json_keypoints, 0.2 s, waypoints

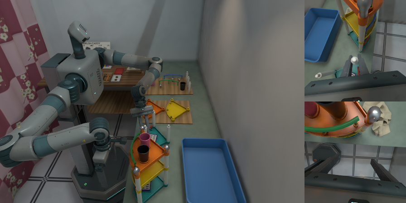R 383 -580 255, 0 0 -100, 0 -100 0, 128. L 496 -259 180, 22 -47 -85, -91 -42 0, 21. Base. Camera 668 -1091 1031, -12 80 -59, 99 14 -2
{"right": {"points": [383.8, -580.2, 375.1, 383.6, -506.3, 255.1, 383.4, -654.3, 255.2]}, "left": {"points": [469.2, -202.3, 282.0, 477.4, -267.7, 179.6, 514.2, -250.5, 179.7]}, "base": [0.0, 0.0, 0.000]}

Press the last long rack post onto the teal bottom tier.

{"right": {"points": [383.9, -579.8, 375.5, 383.8, -505.9, 255.4, 383.7, -653.9, 255.6]}, "left": {"points": [464.7, -218.6, 245.7, 482.5, -280.3, 143.8, 500.6, -271.8, 143.8]}, "base": [0.0, -0.2, 0.000]}
